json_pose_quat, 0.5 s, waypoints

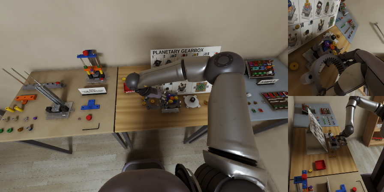R 444 -85 141, 2 0 -100, 1 -100 0, 81, tips 13 -12 103, 18 91 104, 3 90 105, -11 87 102. Base. Camera 122 -6 668, 55 -4 -83, -7 -100 0
{"arm": {"position": [0.444, -0.085, 0.141], "rotation": [0.002, 1.000, 0.005, 0.012], "gripper": 0.081, "thumb": [0.013, -0.012, 0.103], "index": [0.018, 0.091, 0.104], "middle": [0.003, 0.090, 0.105], "ring": [-0.011, 0.087, 0.102]}, "base": [0.000, 0.000, 0.000]}

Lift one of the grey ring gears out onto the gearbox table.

{"arm": {"position": [0.433, -0.050, 0.039], "rotation": [0.001, 1.000, 0.001, 0.019], "gripper": 0.075, "thumb": [0.011, 0.012, 0.107], "index": [0.017, 0.076, 0.108], "middle": [0.003, 0.083, 0.105], "ring": [-0.011, 0.082, 0.103]}}
